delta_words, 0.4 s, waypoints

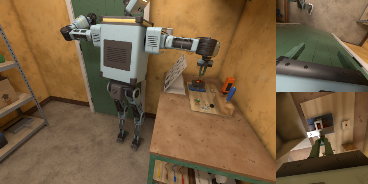R 561 430 1028, -1 100 1, 97 1 -26, 17. L -463 234 1483, 0 100 1, -98 0 19, 110. Base. Camera 602, 1 52 85, 100 -1 0

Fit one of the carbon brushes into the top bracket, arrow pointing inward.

R left 1 down 24 tipaway 0 close 17 L right 0 B500500500
